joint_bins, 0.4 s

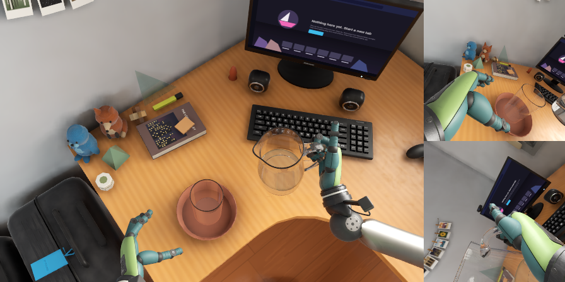R joints 15 26 -58 110 106 54 9, 518 -23 259, 70 68 22, 70 -72 2, 0, tips 64 96 79, 21 42 63, 5 44 57, -12 44 56, -29 44 56. L joints -55 59 15 123 -18 -5 139, 378 336 150, 45 -72 -53, -85 -53 1, 96, tips 15 12 123, 21 -106 124, 4 -106 126, -13 -107 122, -29 -105 102. Camera 177 246 981, 45 -7 -89, -17 -99 -1

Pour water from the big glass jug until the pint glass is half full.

153 146 120 142 181 99 75 0 128 128 128 128 128 128 128 128 128 128 128 128 128 128 128 128 128 128 128 128 128 128 255 128 128 128 128 128 128 128 128 128 128 128 128 128 128 128
